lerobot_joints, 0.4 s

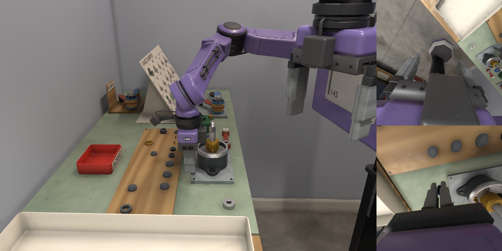R joints 99 20 70 84 -53 -89 -80, 527 -45 69, -1 0 -100, -21 -98 1, 11. L joints 152 68 60 118 73 134 -158, 374 283 333, 0 0 -100, 38 -92 0, 94. Torso joints 777. Base. Camera 616 648 500, -11 -91 -41, -99 14 -3
{"right_j1.pos": 99.4, "right_j2.pos": 19.5, "right_j3.pos": 70.3, "right_j4.pos": 84.4, "right_j5.pos": -52.5, "right_j6.pos": -89.4, "right_j7.pos": -79.5, "right_grip.pos": 11, "left_j1.pos": 152.1, "left_j2.pos": 67.5, "left_j3.pos": 60.5, "left_j4.pos": 117.8, "left_j5.pos": 73.0, "left_j6.pos": 134.0, "left_j7.pos": -158.4, "left_grip.pos": 100, "t1.pos": 776.9, "forward.pos": 0.0, "left.pos": 0.0, "turn_left.pos": 0.0}

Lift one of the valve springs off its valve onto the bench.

{"right_j1.pos": 94.8, "right_j2.pos": 16.5, "right_j3.pos": 67.5, "right_j4.pos": 80.1, "right_j5.pos": -57.4, "right_j6.pos": -83.0, "right_j7.pos": -75.4, "right_grip.pos": 0, "left_j1.pos": 152.2, "left_j2.pos": 67.5, "left_j3.pos": 60.4, "left_j4.pos": 117.7, "left_j5.pos": 73.0, "left_j6.pos": 134.1, "left_j7.pos": -158.5, "left_grip.pos": 100, "t1.pos": 776.0, "forward.pos": 0.0, "left.pos": 0.0, "turn_left.pos": 0.0}
